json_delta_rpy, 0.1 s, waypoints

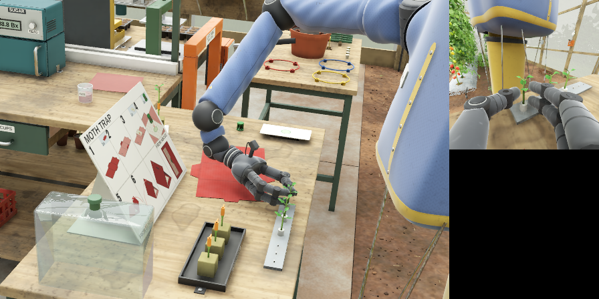R 367 -231 51, -77 61 -17, 62 78 0, 14, tips 0 -19 176, 15 18 178, -15 18 178. Base. Camera 507 1308 879, 2 -91 -42, -100 -5 7

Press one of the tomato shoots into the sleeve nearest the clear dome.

{"arm": {"position": {"x": -1.1, "y": 2.3, "z": 0.0}, "rotation": {"roll": 0.0, "pitch": 0.0, "yaw": -0.1}, "grip": 0.07, "thumb": {"thumb_x": 0.0, "thumb_y": 2.9, "thumb_z": -0.9}, "index": {"index_x": 0.0, "index_y": -1.6, "index_z": -0.2}, "middle": {"middle_x": 0.0, "middle_y": -1.6, "middle_z": -0.2}}}
